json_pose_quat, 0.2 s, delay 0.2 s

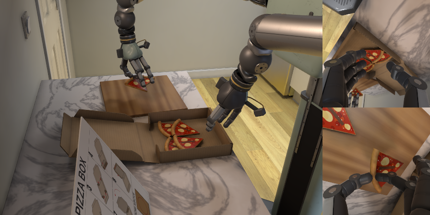R 527 -375 96, -8 15 -99, -45 88 17, 4, tips 0 -16 129, 23 78 145, 0 6 130, -23 78 145. L 401 70 144, 20 -29 -93, 86 51 3, 40, tips 0 30 145, 23 -28 147, 0 -28 146, -23 -28 147. Base. Camera 821 768 667, -29 -81 -51, -94 33 1
{"right": {"position": [0.527, -0.375, 0.096], "rotation": [0.021, 0.231, -0.969, -0.084], "gripper": 0.004, "thumb": [0.000, -0.016, 0.129], "index": [0.023, 0.078, 0.145], "middle": [0.000, 0.006, 0.130], "ring": [-0.023, 0.078, 0.145]}, "left": {"position": [0.401, 0.070, 0.144], "rotation": [0.164, 0.490, 0.852, -0.078], "gripper": 0.040, "thumb": [0.000, 0.030, 0.145], "index": [0.023, -0.028, 0.147], "middle": [0.000, -0.028, 0.146], "ring": [-0.023, -0.028, 0.147]}, "base": [0.000, 0.000, 0.000]}

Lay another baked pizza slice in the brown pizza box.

{"right": {"position": [0.502, -0.276, 0.097], "rotation": [0.025, 0.389, -0.918, -0.071], "gripper": 0.000, "thumb": [0.000, -0.011, 0.126], "index": [0.023, 0.079, 0.145], "middle": [0.000, -0.002, 0.125], "ring": [-0.023, 0.079, 0.144]}, "left": {"rotation": [0.165, 0.490, 0.852, -0.078], "middle": [0.000, -0.028, 0.147]}}
